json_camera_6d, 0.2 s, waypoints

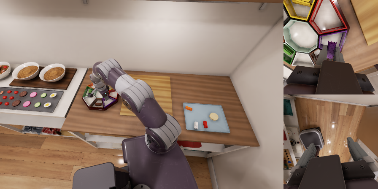R 523 674 257, 0 56 83, 21 81 -55, 94. L -272 22 906, 0 56 83, 65 63 -42, 23. Base. Head 78 56. Camera 843, 0 -56 -83
{"right": {"position": [0.523, 0.674, 0.257], "rotation": [0.978, -0.172, 0.117, 0.208, 0.811, -0.547], "gripper": 0.094}, "left": {"position": [-0.272, 0.022, 0.906], "rotation": [0.761, -0.537, 0.365, 0.649, 0.633, -0.422], "gripper": 0.023}, "base": [0.000, 0.000, 0.000], "head": [1.362, 0.977]}

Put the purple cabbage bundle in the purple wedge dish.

{"right": {"position": [0.523, 0.675, 0.257], "rotation": [0.978, -0.171, 0.117, 0.208, 0.811, -0.546], "gripper": 0.094}, "left": {"position": [-0.266, 0.049, 0.942], "rotation": [0.769, -0.529, 0.359, 0.639, 0.641, -0.425], "gripper": 0.021}, "base": [0.000, 0.000, 0.000], "head": [1.359, 0.977]}
